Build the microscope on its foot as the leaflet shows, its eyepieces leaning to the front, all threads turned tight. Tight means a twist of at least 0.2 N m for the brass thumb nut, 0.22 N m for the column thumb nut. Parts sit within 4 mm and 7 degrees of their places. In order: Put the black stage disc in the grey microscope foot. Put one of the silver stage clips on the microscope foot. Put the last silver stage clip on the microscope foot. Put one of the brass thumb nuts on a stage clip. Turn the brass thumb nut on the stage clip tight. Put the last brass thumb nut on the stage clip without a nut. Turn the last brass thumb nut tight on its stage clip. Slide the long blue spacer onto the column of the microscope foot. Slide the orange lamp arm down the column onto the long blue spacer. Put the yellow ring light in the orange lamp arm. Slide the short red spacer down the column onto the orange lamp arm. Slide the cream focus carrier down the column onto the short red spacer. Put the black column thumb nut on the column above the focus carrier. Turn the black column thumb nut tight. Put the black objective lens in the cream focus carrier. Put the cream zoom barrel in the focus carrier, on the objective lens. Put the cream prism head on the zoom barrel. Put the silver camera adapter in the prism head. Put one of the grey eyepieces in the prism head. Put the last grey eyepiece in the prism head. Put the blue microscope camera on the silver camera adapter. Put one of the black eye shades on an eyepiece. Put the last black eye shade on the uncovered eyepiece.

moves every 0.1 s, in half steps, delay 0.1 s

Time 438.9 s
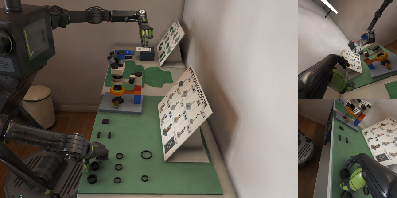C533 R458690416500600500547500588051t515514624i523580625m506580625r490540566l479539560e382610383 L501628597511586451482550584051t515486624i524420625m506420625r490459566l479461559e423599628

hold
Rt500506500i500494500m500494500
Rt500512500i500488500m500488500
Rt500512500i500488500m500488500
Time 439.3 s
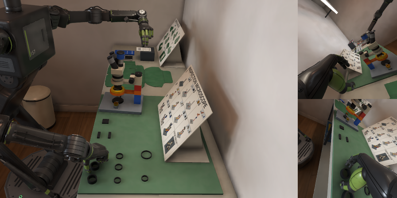C533 R458690416501600500547500588041t515519624i523575625m506575625r490540566l479539560e382610383 L501628597511586451482550584051t515486624i524420625m506420625r490459566l479461559e423599628

Rt500510500i500490500m500490500
Rt500503499i500499499m500500499r500500499l500500499
Rt501507498i500499499m500499499r500500497l500500498
Rt501511497i499498499m500498498l501500497
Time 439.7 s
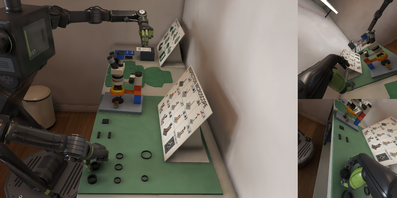C533 R458690416501600500547500588031t515524624i524570625m506570625r490540564l479539558e382610383 L501628597511586451482550584051t515486624i524420625m506420625r490459566l479461559e423599628

Rt501510498i499496499m500496499r500500497
Ri499494499m500494498r500500497l501501497
Ri500493499
Rt500509498r500500497l500500498
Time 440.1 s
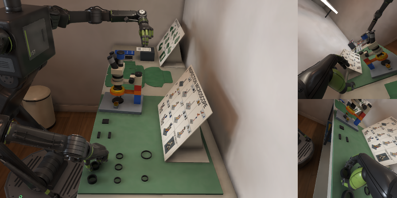C533 R458690416501600500547500588030t515524624i524569625m507569625r490540561l479540555e382610383 L501628597511586451482550584051t515486624i524420625m506420625r490459566l479461559e423599628

R498494500t500510498r500501497l500500498
R498472500
R498448501i499495499m499495499r500501497l500501498
R497432514
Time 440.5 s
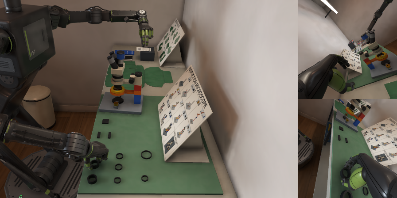C533 R458685417501600500547500588030t515524624i524569625m507569625r490541558l479540553e381608382 L501628597511586451482550584051t515486624i524420625m506420625r490459566l479461559e423599628

R497426532
R498416555t501510498r500501499l500501498
R497408573499500498500
R497404582e511464496
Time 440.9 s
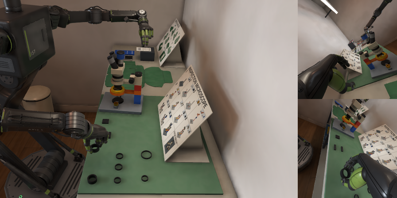C533 R457665430502600499547500588030t515524624i524569625m506569625r490542557l478542551e379602380 L501628597511586451482550584051t515486624i524420625m506420625r490459566l479461559e423599628

R495402583r500501499
R495402583500498498500
R495402583
R497402583
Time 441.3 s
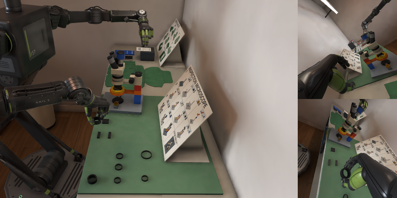C533 R457644448503600499546499589030t515524624i524569625m506569625r490543556l478542551e385596381 L501628597511586451482550584051t515486624i524420625m506420625r490459566l479461559e423599628

R497402583500500498500
R495404583
R495404583e561460529
R494406587500500498500e564454535
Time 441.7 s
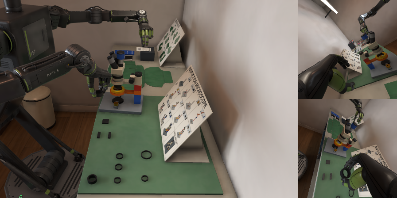C533 R457626464504600499546499589030t515524624i524569625m506569625r490543556l478542551e397589386 L501628597511586451482550584051t515486624i524420625m506420625r490459566l479461559e423599628

R495412591499498494500e569452547
R493430601500496492500e571458556
R493448611499494487500e571456564
R491470619498494483500e573466574
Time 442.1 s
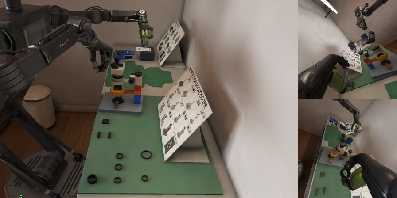C533 R456611486510599498543498590030t515524624i524569625m506569625r490543556l478542551e412579397 L501628597511586451482550584051t515486624i524420625m506420625r490459566l479461559e423599628

R491486625499492479500e571470584
R491496627499492477500
R489498625497492477500
R489498625500490475500
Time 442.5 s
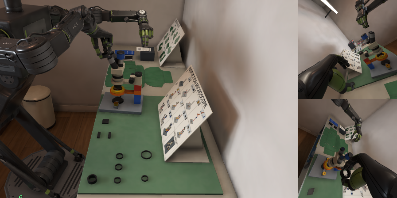C533 R455609517527596496536493593030t515524624i524569625m506569625r490543556l478542551e427572418 L501628597511586451482550584051t515486624i524420625m506420625r490459566l479461559e422599628

R492500623500490475500
R494502614499492479500
R496508596500494482500
R506524555501496488500e514510555
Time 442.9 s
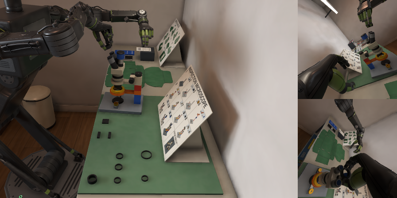C533 R455610539540592497530490595030t515524624i524569625m506569625r490543556l478542551e435570441 L501628598511586451482550584051t515486624i524420625m506420625r490459566l479461559e422599628

R513534515e507516516
R512524494e504516501
hold
hold
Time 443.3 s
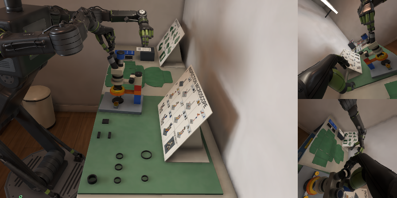C533 R457615541542591498529489595030t515524624i524569625m506569625r490543556l478542551e436572442 L501628597511586451482550584051t515486624i524420625m506420625r490459566l479461559e422599628

hold
R496500499
R499502498502500500500
R499506496
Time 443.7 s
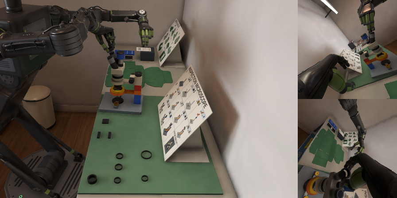C533 R457615541542591498529489595030t515524624i524569625m506569625r490543556l478542551e436573442 L501628598511586451482551584051t515486624i524420625m506420625r490459566l479461559e422599628

R501506496502500500500
R500506498
R500506500
R500506500
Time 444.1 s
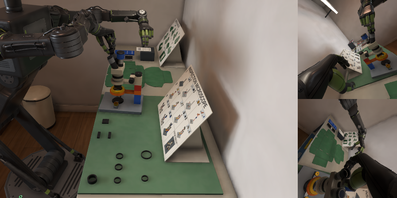C533 R458617541541591499529488595030t515524624i524569625m506569625r490543556l478542551e436575442 L501628597511586451482550584051t515486624i524420625m506420625r490459566l479461559e422599628

R502506499
R503508497
R503508497
R500506498
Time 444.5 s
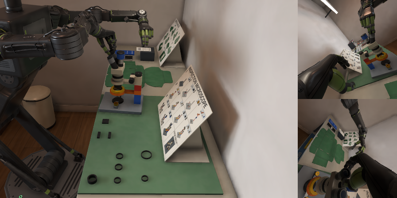C533 R459619541541591499529488595030t515524624i524569625m506569625r490543556l478542551e436576442 L501628597511586451482550584051t515486624i524420625m506420625r490459566l479461559e422599628

hold
R499502498
hold
hold
R499498498
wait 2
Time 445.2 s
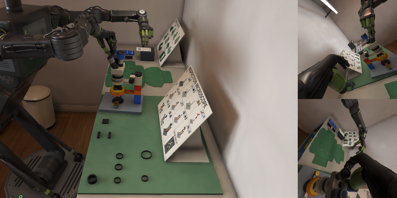C533 R459619541541591499529488595030t515524624i523569625m506569625r490543556l478542551e436576442 L501628597511586451482550584051t515486624i524420625m506420625r490459566l479461559e423599628

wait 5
Rt500509498i499494499m501496499
Rt500504499i499497499m500498499
Rt500499500i500501500m499500500
Rt500498500i500503500m499502500
Rt500496500i500505500m500505500
Rt500491500i500509500m501510500r500499502l500499502
Rr500499504l500499503
